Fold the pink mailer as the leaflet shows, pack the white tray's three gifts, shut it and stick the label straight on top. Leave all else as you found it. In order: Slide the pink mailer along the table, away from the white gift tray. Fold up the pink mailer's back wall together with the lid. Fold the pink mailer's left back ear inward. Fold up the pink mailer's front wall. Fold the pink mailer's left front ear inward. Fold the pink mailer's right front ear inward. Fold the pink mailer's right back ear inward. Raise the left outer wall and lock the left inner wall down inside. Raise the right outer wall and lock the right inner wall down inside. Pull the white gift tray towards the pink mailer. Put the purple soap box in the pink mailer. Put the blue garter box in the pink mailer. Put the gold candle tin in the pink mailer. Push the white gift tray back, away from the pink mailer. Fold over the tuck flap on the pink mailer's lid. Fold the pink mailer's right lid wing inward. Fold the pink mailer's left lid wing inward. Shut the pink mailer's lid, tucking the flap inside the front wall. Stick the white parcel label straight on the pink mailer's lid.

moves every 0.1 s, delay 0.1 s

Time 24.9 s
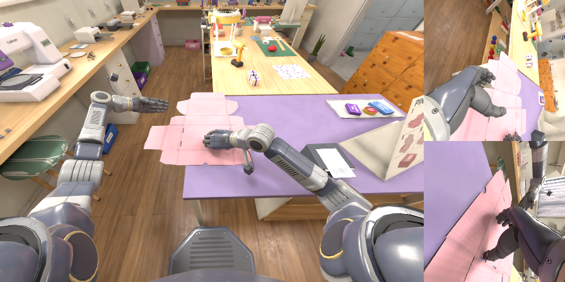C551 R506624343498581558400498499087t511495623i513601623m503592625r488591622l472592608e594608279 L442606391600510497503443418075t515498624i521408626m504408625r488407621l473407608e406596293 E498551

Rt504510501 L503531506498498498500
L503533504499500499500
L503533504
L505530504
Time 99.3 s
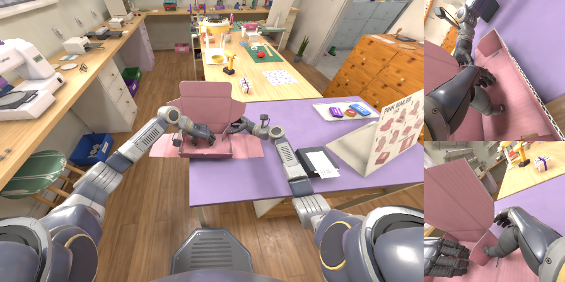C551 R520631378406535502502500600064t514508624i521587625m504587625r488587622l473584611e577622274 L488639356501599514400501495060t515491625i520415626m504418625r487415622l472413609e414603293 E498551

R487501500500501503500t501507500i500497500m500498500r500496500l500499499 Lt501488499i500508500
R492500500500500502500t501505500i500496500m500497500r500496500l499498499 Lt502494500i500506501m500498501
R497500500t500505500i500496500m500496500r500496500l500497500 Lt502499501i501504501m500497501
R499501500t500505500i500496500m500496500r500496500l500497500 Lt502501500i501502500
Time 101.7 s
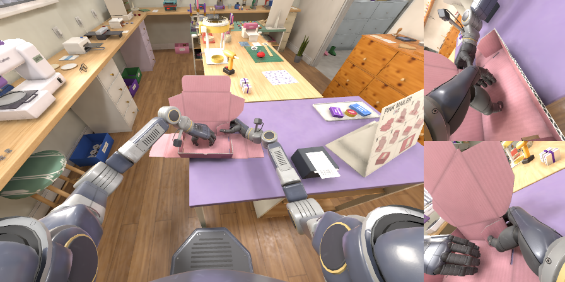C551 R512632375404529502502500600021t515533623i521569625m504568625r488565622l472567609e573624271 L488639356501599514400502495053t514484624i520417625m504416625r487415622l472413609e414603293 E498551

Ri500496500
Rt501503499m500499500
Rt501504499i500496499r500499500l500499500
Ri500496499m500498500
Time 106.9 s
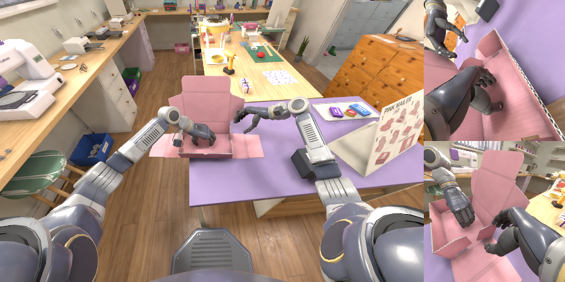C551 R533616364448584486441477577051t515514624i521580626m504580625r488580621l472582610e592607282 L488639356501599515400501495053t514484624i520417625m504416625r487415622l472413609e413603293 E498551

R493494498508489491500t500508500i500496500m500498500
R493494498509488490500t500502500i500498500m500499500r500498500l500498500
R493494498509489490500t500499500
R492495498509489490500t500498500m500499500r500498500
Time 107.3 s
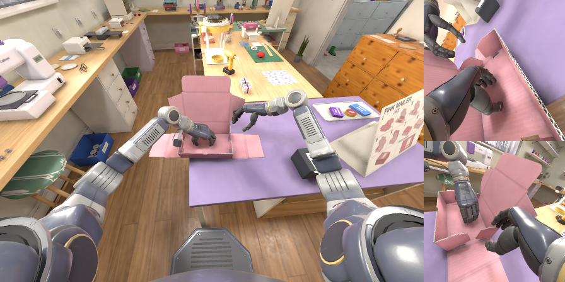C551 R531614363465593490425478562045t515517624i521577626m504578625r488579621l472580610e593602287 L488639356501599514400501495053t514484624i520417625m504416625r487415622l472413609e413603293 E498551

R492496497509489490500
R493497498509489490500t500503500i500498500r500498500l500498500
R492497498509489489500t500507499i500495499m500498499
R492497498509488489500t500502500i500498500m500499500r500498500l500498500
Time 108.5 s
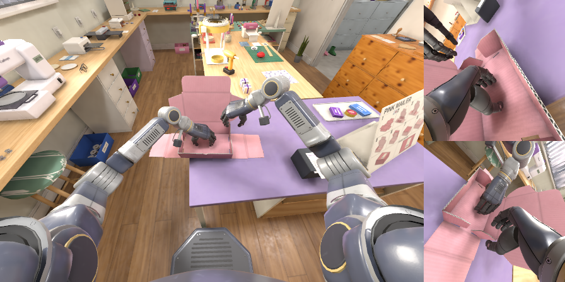C551 R523611361507596525401505511038t515521624i521573625m504574625r488574621l472575610e592591296 L488639356501599515400502495053t514484624i520417625m504416625r487415622l472413609e414603293 E498551

Rt500507499i500497500m500497500
R499500500501499499500t500497501i500501501m500499501
hold
Rm500501500
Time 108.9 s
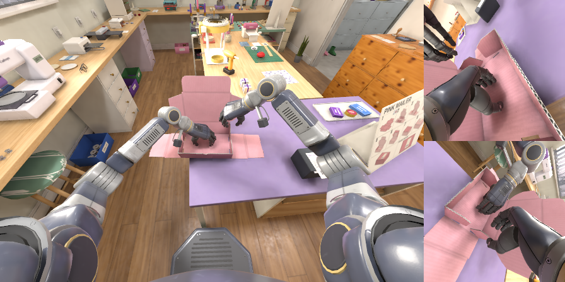C551 R522611361511594531401510506034t515523624i521572626m504572626r488573621l472575610e591590298 L488639356501599515400501495053t514484624i520417625m504416625r487415622l472413609e414603293 E498551

R499507501502500500500t500499500i500499500m500499500
R499518502506500500500i500499500
R499525503509500500500t500501500r500498500l500498500
R499527503510500500500e504519484
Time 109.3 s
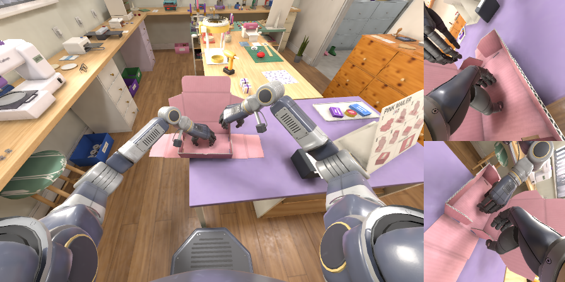C551 R522616362511592537401510506034t515522624i521571626m504571626r488573621l472575610e592593296 L488639356501599515400501495053t514484624i520417625m504416625r487415622l472413609e414603293 E498551

R498526504508500500500t500502500i500498500m500499500
R499522506505500500500t500507499i500495499m500497499
R499519507503500500500t500502500i500498500m500499500r499499500l500499500
R500518508m500499500
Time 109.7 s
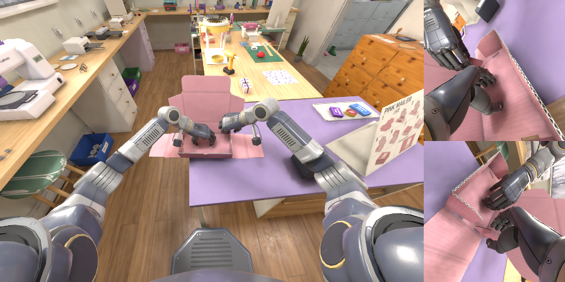C551 R522626365511588546401509507028t515526624i521568625m504569625r488571621l472573610e592600290 L488639356501599515400502495053t514484624i520417625m504416625r487415622l472413609e414603293 E498551

R500514507t500498500i500502500r500499500
hold
Rt500499500
R499500500t500503500i500496500m500496500r500496500l500496500
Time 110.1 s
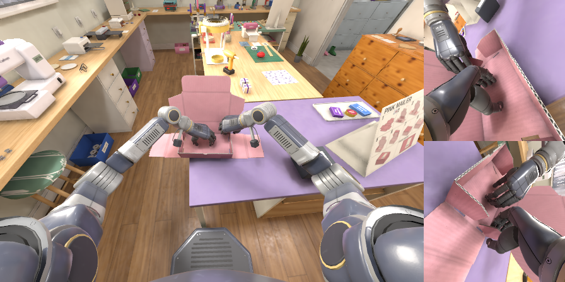C551 R522630367511588547401509507029t515525624i521569625m504569625r488570621l472572610e591602289 L488639356501599514400501495053t514484624i520417625m504416625r487415622l472413609e414603293 E498551

Rt500504500m500495500l500495500
Ri500496500m500495500r500495500l500495500
Rt500503500i500496500m500495500r500495500l500494500
Rt500503500i500496500m500495500r500495500l500494500
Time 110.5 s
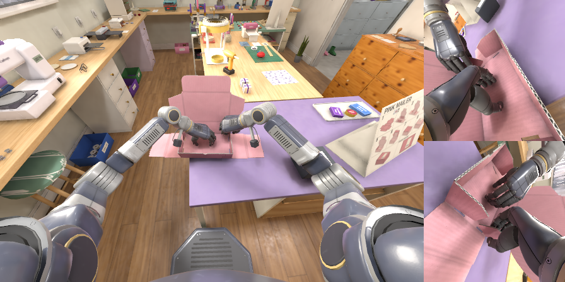C551 R522630367511588547401509507021t515528624i521565625m504564625r488565621l472567610e591602289 L488639356501599515400501495053t514484624i520417625m504416625r487415622l472413609e414603293 E498551

Rt500503500i500496500m500495500r500495500l500494500
Rt500503500i500495500m500495500r500495500l500494500
Rt500503500i500495500m500495500r500495500l500494500
Rt500504500i500495500m500495500r500495500l500494500
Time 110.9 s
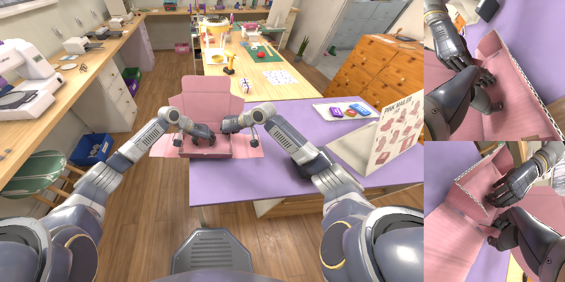C551 R522630367511588547401509507012t515532624i521559625m504558626r488558622l472559610e591602289 L488639356501599515400501495053t514484624i520417625m504416625r487415622l472413609e414603293 E498551

Rt500504500i500495500m500494500r500495500l500495500
Rt500504500i500495500r500495500
Rt499504500i500495500
Rt500501500i500499500r500495500l501496499
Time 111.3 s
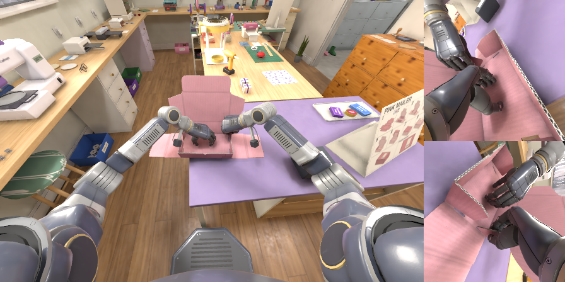C551 R522630367511588547401509507002t515536624i521553626m504552626r488552622l472553610e591602289 L488639356501599515400501495053t514484624i520417625m504416625r487415622l472413609e414603293 E498551

Rt500505498i500498498m500498498r500499500
Rt501510497i500497498m500496498r500498499
Rt501511496i500496498r500497499l500499500
hold
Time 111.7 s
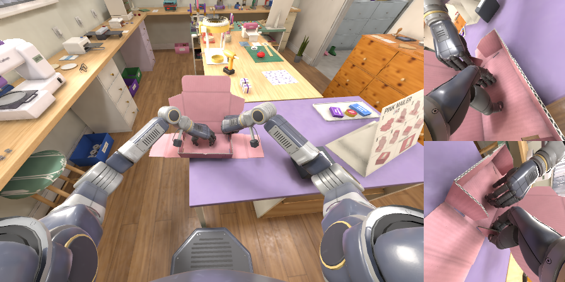C551 R522630367511588547401509507000t515537624i521552625m504552626r487552622l473550609e591602289 L488639356501599515400501495053t514484624i520417625m504416625r487415622l472413609e414603293 E498551

Rt501510497i499495499m500495498r501497499
Rr501496498
hold
hold
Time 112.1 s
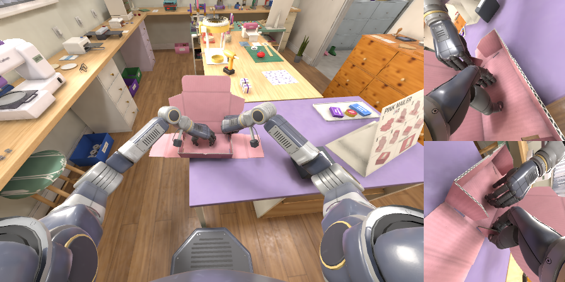C551 R522630367511588547401509507000t515537624i520551625m503551626r487551622l473549609e591602289 L488639356501599515400501495053t514484624i520417625m504416625r487415622l472413609e414603293 E498551

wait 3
R500501500501501500500
R500502498507501500500
R500504496514500500500
R501505495517500500500
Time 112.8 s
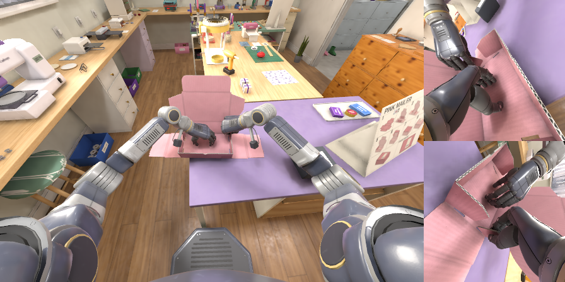C551 R522631366512586550401509508000t515537624i520551625m503551626r487551622l473549609e591603287 L489639356501599514400502495053t514484624i521417625m504416625r487415622l472413609e414603293 E498551

R501505495517500499500
R500505495517500499500e500520470
R499506494517500500500e497520467
R499508493517500500500e493522464
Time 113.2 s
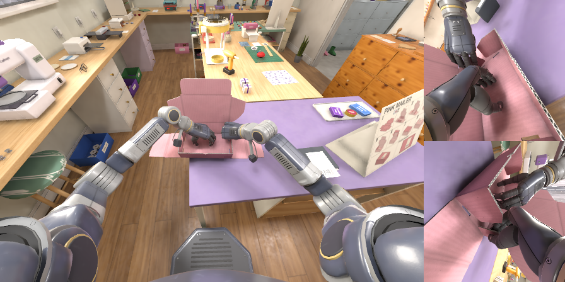C551 R522632365512570570401508510000t515537624i520551625m503552626r487551622l473549609e592613275 L488639356501599515400502495053t514484624i520417625m504416625r487415622l472413609e414603293 E498551

R499509493516500500500
R500508495511500500500
R499510498505500500500
R499513502
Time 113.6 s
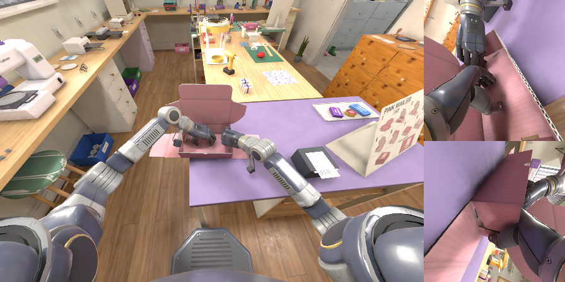C551 R522634363512553584401505511000t515537624i520551625m503552626r487551622l473549609e589621262 L488639356501599515400502495053t514484624i521417625m504416625r487415622l472413609e414603293 E498551

R500515507
R501516509502500499500
R502517510501500499500r501498499
R501517508500500499500
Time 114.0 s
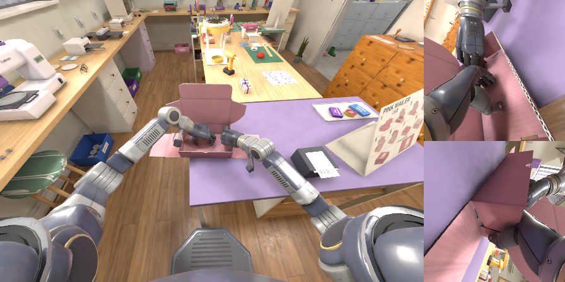C551 R521635365512554583401505511000t514537624i520550625m503550625r487550621l473549609e589620265 L488639356501599515400502495053t513484624i520417625m504416625r487415622l472413609e414603294 E498551

R502516505500500500500
R502515502499500500500
R502515501499500500500r500499500
R501515501498500500500
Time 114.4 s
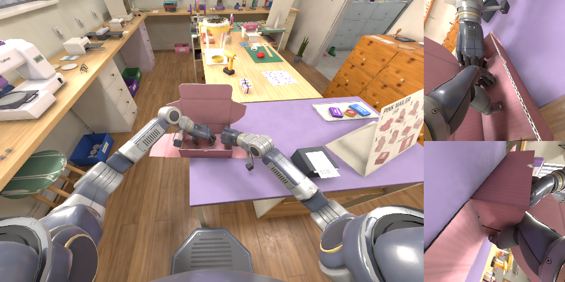C551 R521636366513559580401506511000t514537624i520550625m503550625r488550621l473549609e590618268 L489639356501599515400502495053t513484624i520417625m504416625r487415622l472413609e414603293 E498551

R501515501498500500500
R501513500500499500500
hold
hold
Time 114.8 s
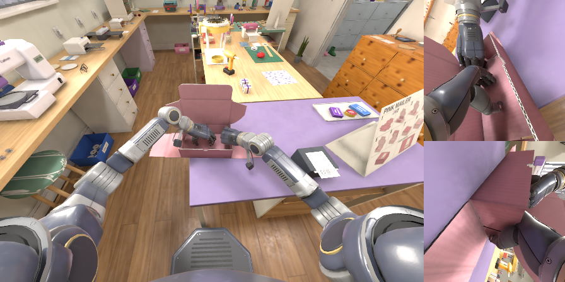C551 R521638366512562577401506511000t513537624i520550625m503551625r488551622l472549609e590617269 L489639356501599515400502495053t513484624i520417625m504416625r487415622l472413609e414603293 E498551

hold
Rt503508498i500498499m501498499
Rt503507498i500499499
Rt503506498
R501511500
R501511500t503505499i500499500m500498499
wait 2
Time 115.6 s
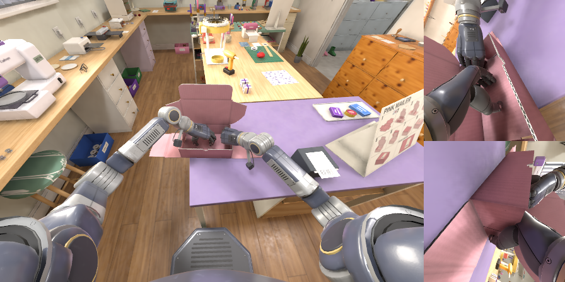C551 R522638366512563577401506511000t513536624i520551625m504551625r488551622l472549609e590617269 L489639356501599515400502495053t513484624i520417625m504416625r487415622l472413609e414603293 E498551

R501509500504500499500t502505499
R501509501506500499500
R501508501507500500500
R501507501507499500500
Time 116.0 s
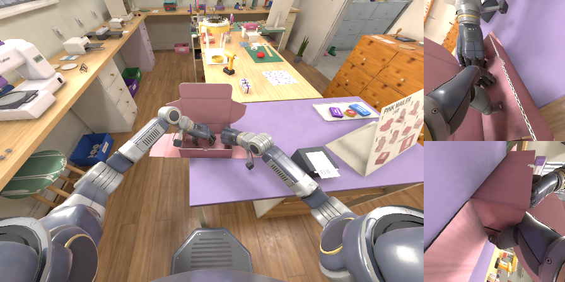C551 R522638366513561578401506511000t514536624i520551625m504551625r488551622l472549609e590617269 L489639356501599515400502495053t513484624i520417625m504416625r487415622l472413609e414603293 E498551

R500508501507499500500t501505499
hold
hold
R501508500506499500500
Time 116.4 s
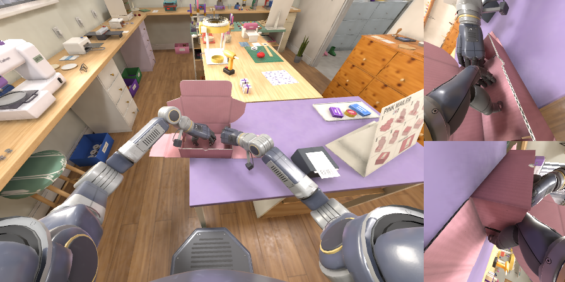C551 R522637367513560579401506512000t514535624i520551625m504551625r487551622l472550609e590618268 L489639356501599515400502495053t514484624i520417625m504416625r487415622l472413609e414603293 E498551

R501507500508499500500
R500507501509499499500
R500507501508499499500
R500508500507499500500
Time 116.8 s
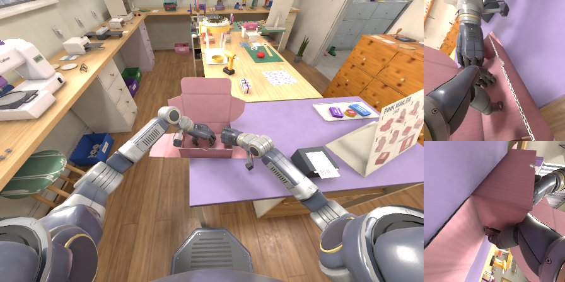C551 R522636367513556582401506512000t514535625i520551625m504551625r487551622l472549609e589619267 L489639356501599515400502495053t514484624i520417625m504416625r487415622l472413609e414603293 E498551

R500508499
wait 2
R500509499504499500500t501509497i500498499m500497499
R500510498503499500500t502512496i500496498
R500511498502499500500m500496498
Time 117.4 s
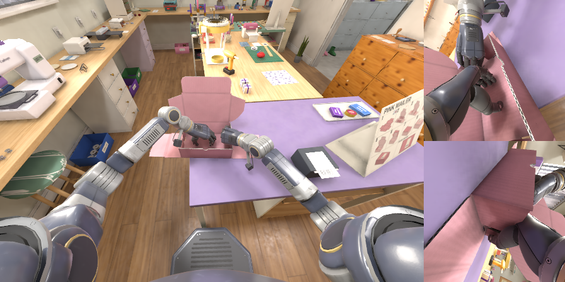C551 R522636367513556582401505512000t514536624i520551625m504551625r487551622l472549609e589619266 L489639356501599515400502495053t514484624i520417625m504416625r487415622l472413609e414603293 E498551

R500511498501500499500
hold
R500510498503499500500
hold
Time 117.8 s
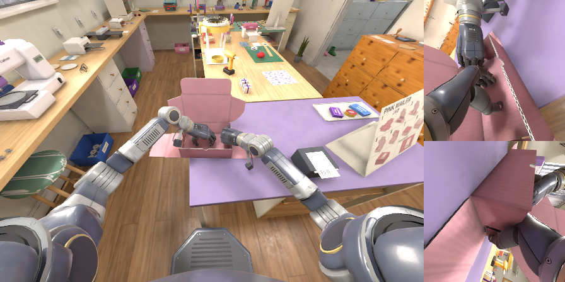C551 R522637367513558581401506512000t514537624i521551624m504551625r488551622l473549609e589618267 L489639356501599515400502495053t514484624i520417625m504416625r487415622l472413609e414603293 E498551

hold
R501510498502500500500
hold
R500511498502499500500
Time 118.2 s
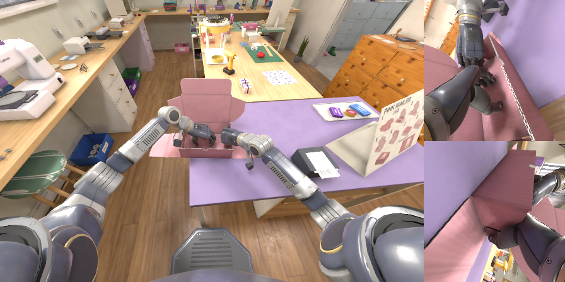C551 R522637367513558580401506512000t514537624i521551624m504551625r488551622l473549609e589618267 L489639356501599515400502495053t514484624i520417625m504416625r487415622l472413609e414603293 E498551

R500511498501499500500
hold
hold
hold
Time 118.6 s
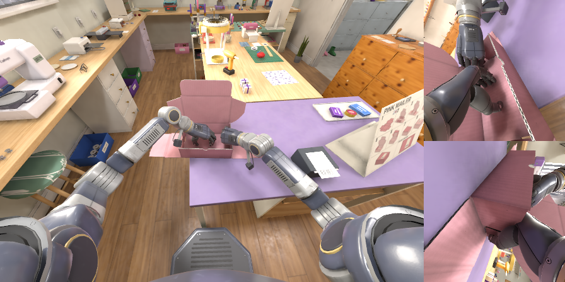C551 R522637367512560579401506511000t514537624i521551624m504551625r488551622l473549609e590618268 L489639356501599515400502495053t514484624i520417625m504416625r487415622l472413609e414603293 E498551

L497505500t501506500
L497497500t501508500i501498500m500499500r500498500l500499500
L498480499t501508500i501498500m500497500r500497500
L499461498m500498500r500498500l500499500
